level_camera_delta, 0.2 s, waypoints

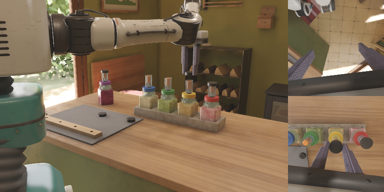R 190 215 1152, 1 100 1, 75 0 -66, 38. L -668 150 840, 0 100 0, -94 0 -34, 128. Base. Camera 439, 0 27 96, 100 0 0

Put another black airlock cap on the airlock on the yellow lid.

R495509495512501490494 L500500500 B500500500
